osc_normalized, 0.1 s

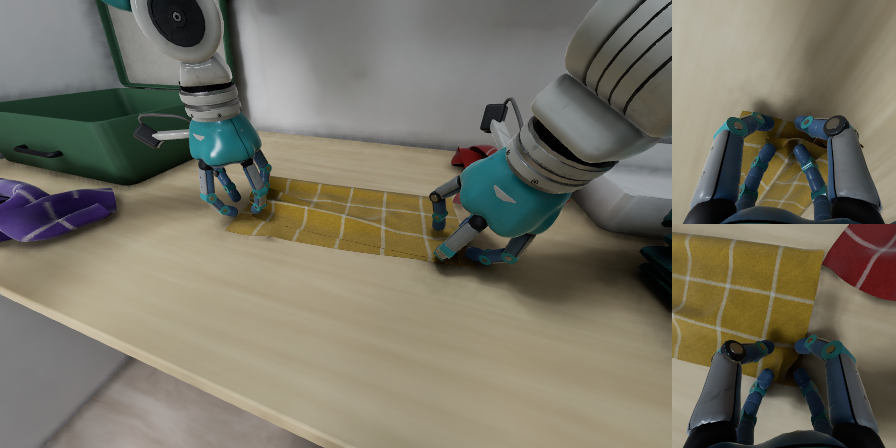R 403 -139 821, 41 11 -91, -63 -69 -36, 35, tips 0 -24 123, 25 0 123, 0 25 123, -26 0 123. L 479 153 822, 9 -2 -100, 57 82 3, 35, tips 0 25 123, 24 0 123, 0 -23 123, -25 0 123. Base. Head 2 36. Camera 165 3 1010, 81 3 -59, 4 -100 0

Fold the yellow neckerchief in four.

[-0.001, -0.001, 0.006, 0.000, 0.000, 0.000, 0.46, 0.000, 0.000, 0.000, -0.008, 0.000, -0.001, 0.000, 0.000, 0.000, 0.000, 0.000, 0.000, 0.000, 0.001, 0.004, 0.000, 0.000, 0.000, 0.46, 0.000, 0.000, 0.000, 0.000, 0.000, 0.000, 0.000, 0.000, 0.000, 0.000, 0.000, 0.000, 0.000, 0.000, 0.000, 0.000, 0.000]
